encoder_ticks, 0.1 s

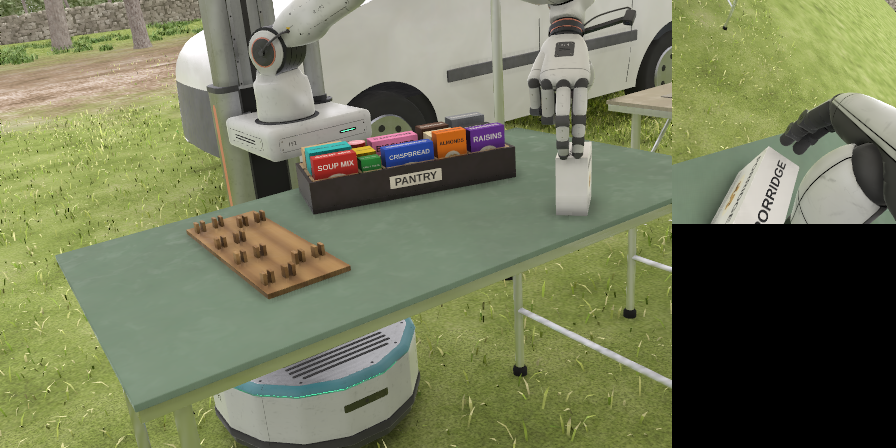R joints -29 57 50 -63 84 70, 791 257 138, 0 0 -100, 61 -79 0, 126, tips 21 -7 177, 33 140 178, 9 141 178, -14 58 93, -30 56 84. Torso joints 516. Base. Camera 1697 -748 491, -83 43 -34, 50 86 -12
1719,2697,2621,1326,3008,2842,126,21,-7,177,33,140,178,9,141,178,-14,58,93,-30,56,84,516,0,0,2048

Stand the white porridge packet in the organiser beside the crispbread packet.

1720,2702,2637,1334,2979,2869,118,21,2,179,33,137,179,9,138,178,-14,58,91,-29,56,82,516,0,0,2048
